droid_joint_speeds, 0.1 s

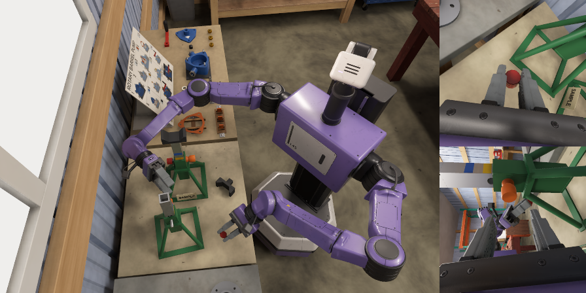R joints 93 53 80 62 149 97 -48, 600 -234 182, 0 99 -14, 24 -13 -96, 54. L joints 107 31 72 117 -115 -70 -51, 547 -1 93, 73 -26 -63, -6 -94 32, 23. Torso joints 605. Base. Camera 743 238 1114, -35 -43 -83, -75 66 -3

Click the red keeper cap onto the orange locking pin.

[0.00, 0.00, 0.00, 0.00, 0.00, 0.00, 0.00, 0.43, -0.15, 0.01, 0.27, -0.64, 0.70, 0.80, -0.58, 1.00, 0.001, 0.000, 0.000, 0.00]
